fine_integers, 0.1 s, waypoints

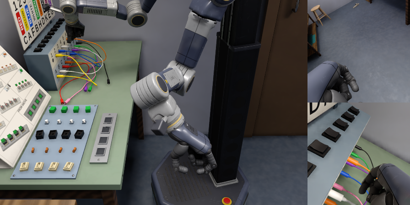R 542 -394 945, 22 6 -97, -29 -95 -12, 11, tips 17 29 106, 17 65 108, 7 44 71, -10 40 63, -22 40 56. L 260 538 955, 13 20 -97, 95 -29 7, 10, tips 18 -29 106, 18 -65 107, 6 -43 74, -10 -40 66, -22 -39 59. Base. Camera 445 1000 1531, -17 -79 -58, -97 23 -4
54177,-39443,94459,-29940,4679,-3151,1055,1658,2885,10622,1747,6507,10762,666,4373,7145,-989,4039,6323,-2190,3977,5643,26038,53780,95523,-24409,-18188,-3437,976,1751,-2909,10589,1756,-6462,10745,648,-4308,7375,-982,-4047,6593,-2172,-3924,5915,0,0,0

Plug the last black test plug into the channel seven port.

51070,-37578,93966,-30195,-442,-3008,1104,1736,2927,10620,1708,6483,10760,667,4365,7420,-990,4049,6511,-2174,3991,5799,26121,53775,95508,-24414,-18191,-3437,1000,1755,-2901,10590,1747,-6435,10742,646,-4318,7396,-983,-4027,6559,-2086,-3990,5755,44,-24,4
